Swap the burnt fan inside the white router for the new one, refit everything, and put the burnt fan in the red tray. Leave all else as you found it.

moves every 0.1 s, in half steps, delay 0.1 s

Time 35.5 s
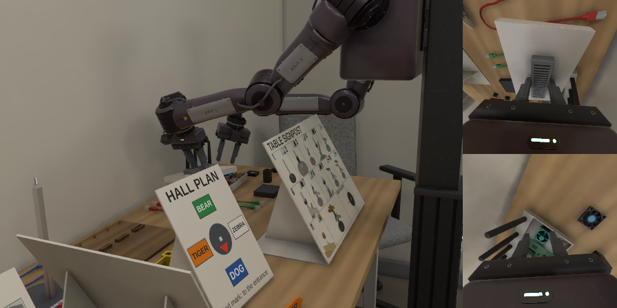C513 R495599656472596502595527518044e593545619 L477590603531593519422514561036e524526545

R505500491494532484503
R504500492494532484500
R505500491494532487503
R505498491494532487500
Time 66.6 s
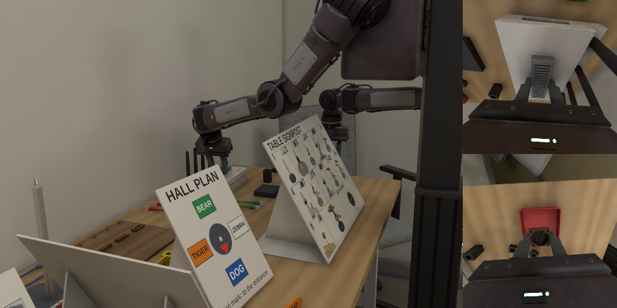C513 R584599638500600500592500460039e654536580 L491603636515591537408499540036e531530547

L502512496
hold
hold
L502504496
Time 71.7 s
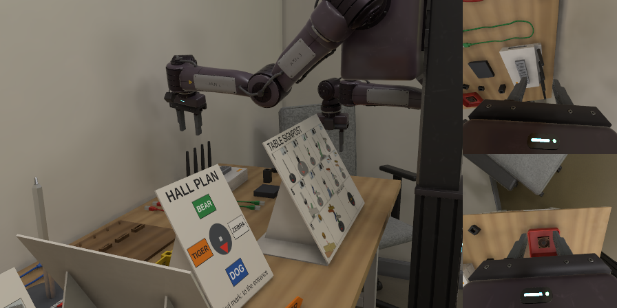C513 R589591653506600508591497459053e653540588 L469565623503596529418486555054e526523551

hold
hold
hold
hold
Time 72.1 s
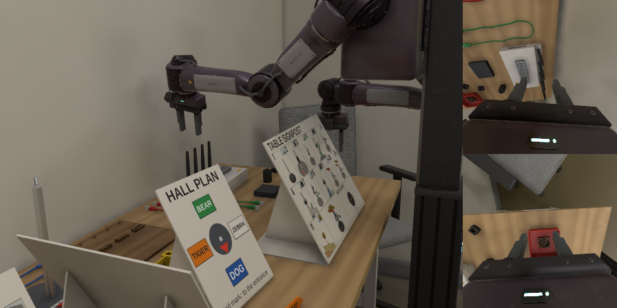C513 R589591653506600508591497459053e653540588 L469565624503596529418486555054e526523551

hold
hold
hold
hold
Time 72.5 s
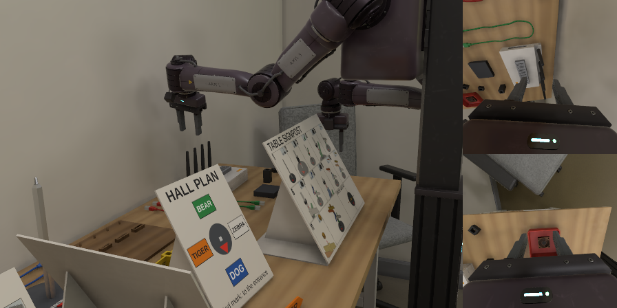C513 R589591653506600508591497459053e653540588 L469565623503596529418486555054e526523551

done
